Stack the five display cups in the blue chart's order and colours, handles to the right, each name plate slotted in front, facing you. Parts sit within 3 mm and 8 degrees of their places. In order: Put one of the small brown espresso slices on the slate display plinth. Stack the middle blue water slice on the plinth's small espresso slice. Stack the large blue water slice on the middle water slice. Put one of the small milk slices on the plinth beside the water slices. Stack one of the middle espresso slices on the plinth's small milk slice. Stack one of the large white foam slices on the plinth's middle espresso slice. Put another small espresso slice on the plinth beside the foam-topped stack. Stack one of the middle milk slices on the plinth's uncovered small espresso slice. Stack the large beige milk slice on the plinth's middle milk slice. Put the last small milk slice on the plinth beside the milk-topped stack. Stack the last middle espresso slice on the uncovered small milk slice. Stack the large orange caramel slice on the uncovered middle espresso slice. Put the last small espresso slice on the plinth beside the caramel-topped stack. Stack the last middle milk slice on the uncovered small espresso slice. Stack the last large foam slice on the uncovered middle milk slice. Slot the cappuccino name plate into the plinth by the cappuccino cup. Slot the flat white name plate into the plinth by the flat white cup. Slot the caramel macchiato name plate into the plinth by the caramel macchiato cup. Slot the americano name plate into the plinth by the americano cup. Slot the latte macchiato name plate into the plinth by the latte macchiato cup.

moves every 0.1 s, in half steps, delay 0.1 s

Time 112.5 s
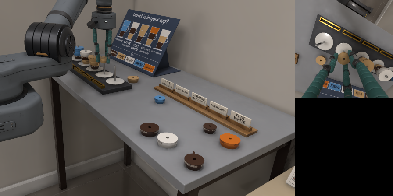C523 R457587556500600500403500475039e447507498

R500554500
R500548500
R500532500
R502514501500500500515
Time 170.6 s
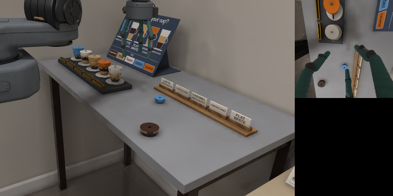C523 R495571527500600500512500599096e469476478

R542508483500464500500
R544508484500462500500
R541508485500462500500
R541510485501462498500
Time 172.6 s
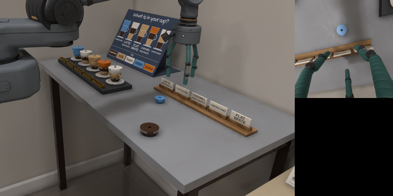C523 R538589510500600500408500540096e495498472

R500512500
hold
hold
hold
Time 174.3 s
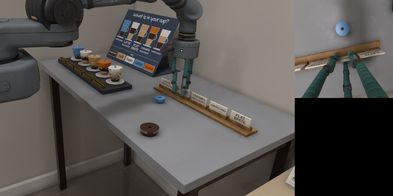C523 R538601509500600500409500541040e497506473

hold
hold
hold
hold
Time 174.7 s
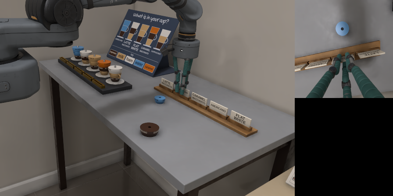C523 R538601509500600500409500541012e497506473

hold
hold
hold
hold
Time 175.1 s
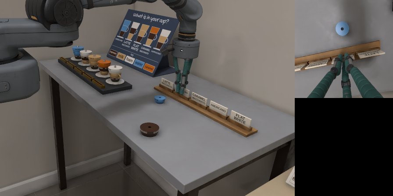C523 R538601509500600500409500541010e497506473

R500488500
R500474500
R496456500
R488442501
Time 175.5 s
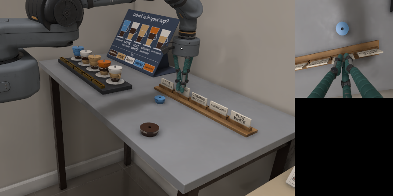C523 R538598510500600500409500541009e497504473

R469428504
R445424508501500503500
R419436513e457434487
R405454515e449440490
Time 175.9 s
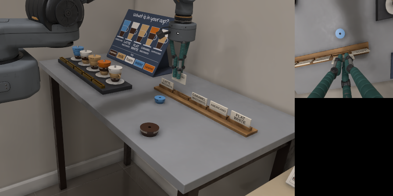C523 R532584511500600501409500540009e492491471

R398470516501502503500
R395480517
R394488519500500504500
R394494519501500503500
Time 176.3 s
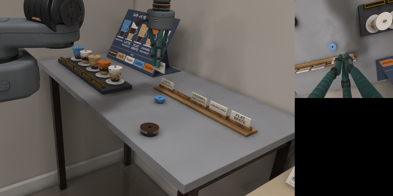C523 R510576514500600502409499541009e480478469

R394500519503500504500
R394502519
R394506519
R394510519501502503500
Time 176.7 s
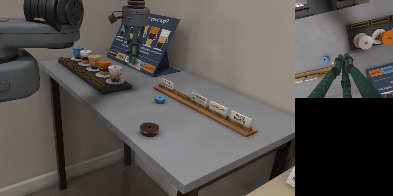C523 R487575519498600503409497541009e468472470

R394518519
R400526517501500503500
R414540515501500503500
R431552512
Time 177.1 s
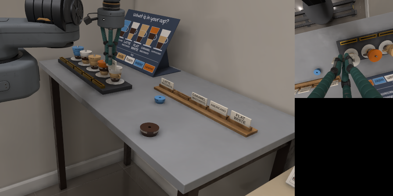C523 R465579523498600504409496542009e456471474

R459550506
R484540501502500501500
R497528501
R500520500
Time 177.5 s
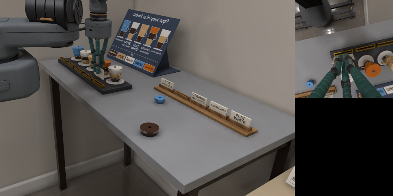C523 R454590525497600504409496542009e452475479

R500512500
hold
hold
hold
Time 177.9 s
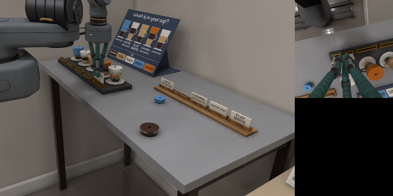C523 R454593525497600504409495542009e452477480

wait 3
R498502504502500501500
R495506506
R496506504
R497506501
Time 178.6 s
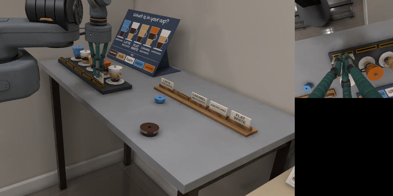C523 R454593525496600505409495542009e452477480

R500508500
R501510498
R502508496
R503506495
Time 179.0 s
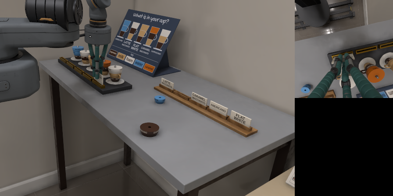C523 R454595525496600505409495542009e452478481

R503506495
R501508498
R500510500496500498500
R499512502493500496500
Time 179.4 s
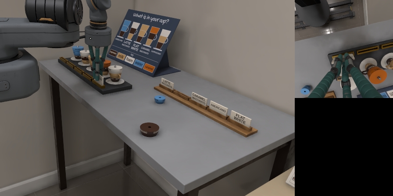C523 R454596525496600505409494542009e452479481

R499512502494500495500
R499508502496500496522
R499504502
hold
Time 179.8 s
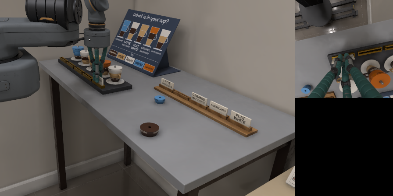C523 R454598525499600500409499542010e450481485

R502500501500500500500
R500500500
hold
hold
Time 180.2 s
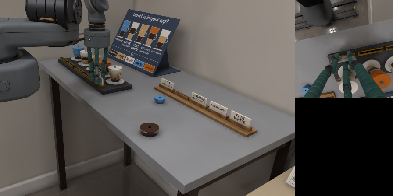C523 R454599525500600500409500542031e450482485

hold
R500484500
R503464499
R516442490
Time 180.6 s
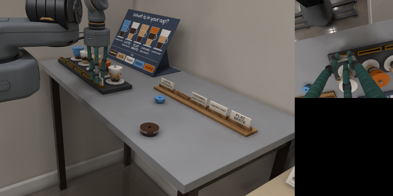C523 R454596525500600500409500542032e450481485

R536430478501500498540
R560436465501500498540
R579454454499500497540
R589472448498500499540
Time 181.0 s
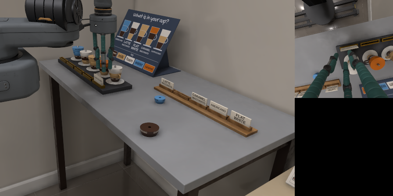C523 R463583520501600501409500542042e454472476

R590482449499500497540e546492449
R591488447499500497540
R592490446499500497532
R591494447499500497500
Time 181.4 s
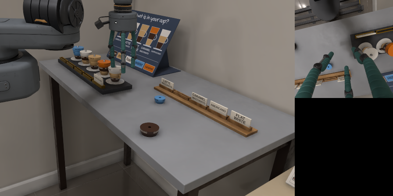C523 R483579508502600501409502542077e464469465

R591498447500500496500
R593500448
R592500446500500496500
R592500446
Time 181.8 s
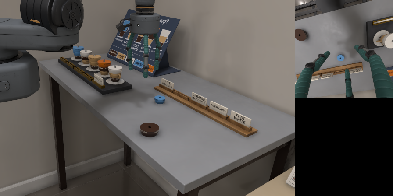C523 R503578496504600501409503542096e474469457

R591500447
R593500448500500496500
R593500448
R591500447502500496500
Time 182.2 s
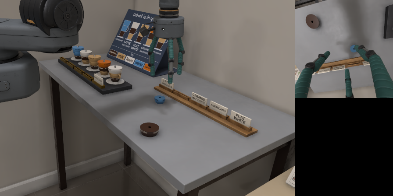C523 R523578484506600501409505541096e484471450

R592500446502500496500
R594502446500500496500
R593504448
R591506447500498496500
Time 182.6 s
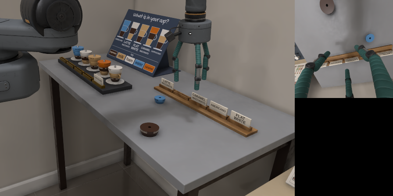C523 R543579472508600502409506541096e494476443

R591508447
R591510447500500496500
R590516449500500496500
R584524453500500496500
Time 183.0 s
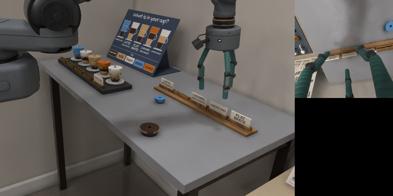C523 R563581461509600502409508540096e505485438

R572530460500500496500
R548532475
R526532488
R512526499
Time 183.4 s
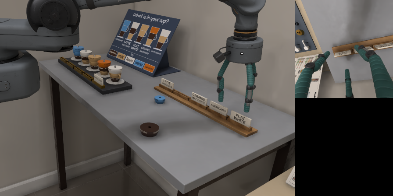C523 R576587453510599502409508540096e513499435

R505520503
R504510502
R500504500
hold
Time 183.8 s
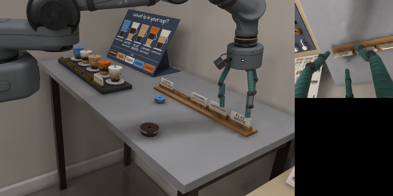C523 R577591453511599502409509540096e514502435

hold
hold
R500512500500500500460
R500524500501502498460
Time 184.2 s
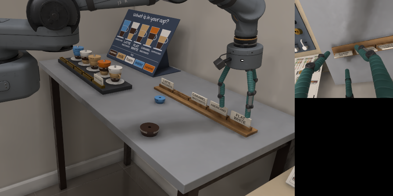C523 R577591453511599502409510540096e514502435

R502538501501502498460
R504542502500500500460
R504534502500500500460
R502520501500500500464
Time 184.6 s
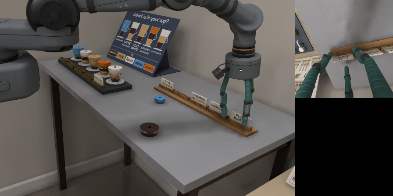C523 R577599453511599502409510541071e515506435

R500508500
hold
hold
R502500501500500500460
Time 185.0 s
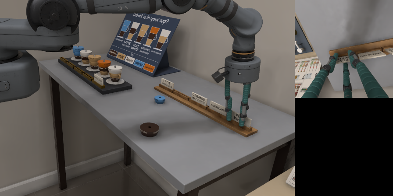C523 R577601453512599502409510541040e516508435

hold
hold
hold
hold
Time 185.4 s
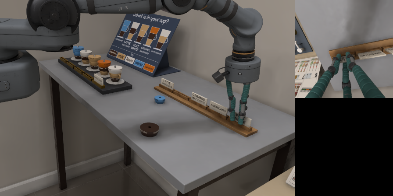C523 R578601453512599502409510541016e516509435

hold
hold
hold
hold
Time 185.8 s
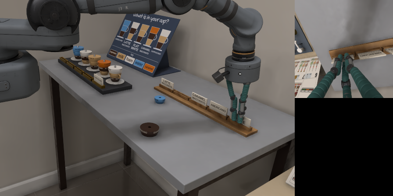C523 R578601453512599502409510541010e516509436

hold
R500488500
R500474500
R497456501
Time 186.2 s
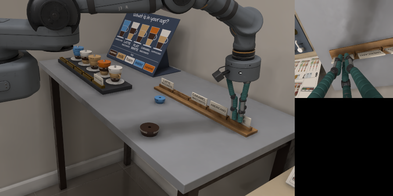C523 R578599453512599502409510541009e516508435

R491444504
R473430518
R452426534501500503500e468430506
R434438547
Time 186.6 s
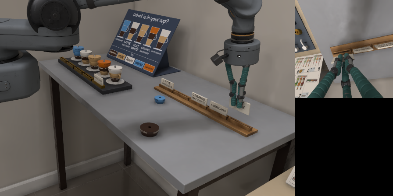C523 R574586456512599502409510541009e513498435

R421454554500500504500
R416470561
R415480562498500504500
R415486562
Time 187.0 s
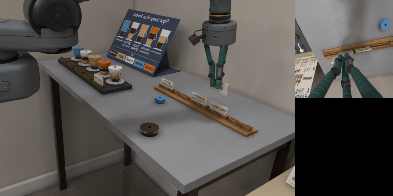C523 R557577468511599502409509541009e502483439

R413490562500500504500
R413494562
R415498562500500504500
R414500564
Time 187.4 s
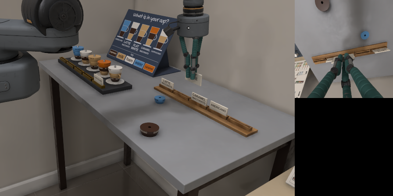C523 R539575482509600502409507541009e492475446

R415500562
R412500563500500504500
R413500562
R413500562e460498536
